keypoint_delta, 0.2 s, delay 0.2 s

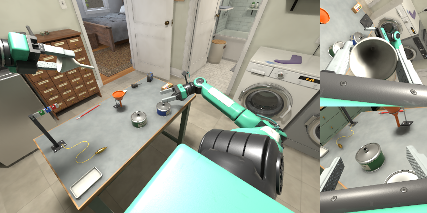R 18 455 608, -96 24 -14, -8 23 97, 102. L -295 172 414, 60 43 68, 73 -63 -25, 66. Camera 597, 0 66 75, 100 0 0

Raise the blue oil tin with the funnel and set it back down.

R566539519510562507514516526 L538468488485565480474538468
